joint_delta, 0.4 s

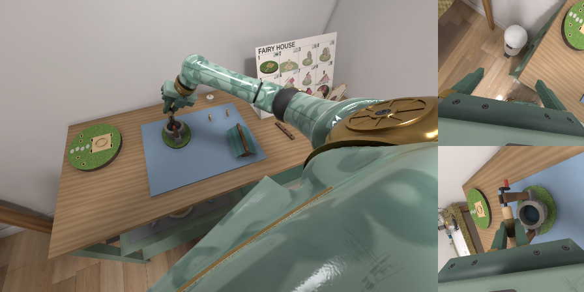R joints 50 41 -41 85 89 -78 -107, 600 -248 144, 42 40 -82, -33 -77 -54, 17. L joints 31 62 -30 121 79 -98 71, 469 337 170, 45 -1 -89, -1 -100 0, 110. Torso joints 365. Base. Camera 110 -50 592, 43 -40 -81, -68 -73 0

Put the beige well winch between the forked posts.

R498499500498498504497483 B500500500
